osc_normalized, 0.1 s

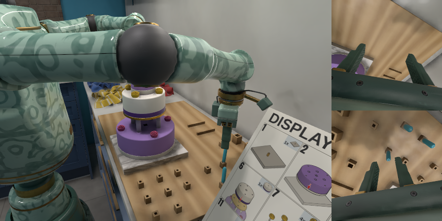R 585 -274 102, 1 0 -100, -64 -77 0, 33. L 451 194 193, 5 -18 -98, 94 34 -1, 80. Base. Camera 256 -721 431, 29 87 -40, 95 -32 -1

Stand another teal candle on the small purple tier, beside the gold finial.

[0.001, -0.003, -0.004, 0.008, 0.005, -0.003, 0.41, 0.000, 0.000, 0.000, 0.000, 0.000, 0.000, -0.46, 0.000, 0.000, 0.000]
